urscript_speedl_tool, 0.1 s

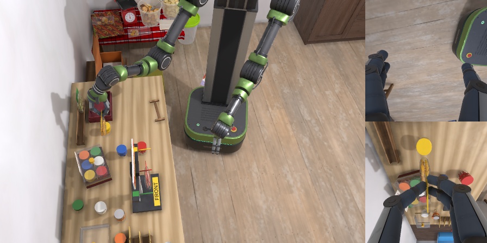R -370 1330 941, 0 99 -17, 98 3 18, 0, tips 0 -6 145, 12 9 146, -12 8 147. L 228 1575 937, 0 100 0, 13 0 99, 126, tips 0 75 145, 12 -74 147, -12 -74 147. Base. Camera 1561, 2 83 56, 100 -3 0

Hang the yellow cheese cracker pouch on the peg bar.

speedl(in_tool([-0.151, 0.182, 0.016, 0.00, 0.00, 0.00]), a=5) # right
rq_move(254) # right
set_thumb([0.000, 0.000, 0.000]) # right
set_index([0.000, 0.000, 0.000]) # right
set_middle([0.000, 0.000, 0.000]) # right
speedl(in_tool([0.000, 0.000, 0.000, 0.00, 0.00, 0.00]), a=5) # left
rq_move(0) # left
set_thumb([0.000, 0.000, 0.000]) # left
set_index([0.000, 0.000, 0.000]) # left
set_middle([0.000, 0.000, 0.000]) # left
set_base([0.000, 0.000, 0.00])
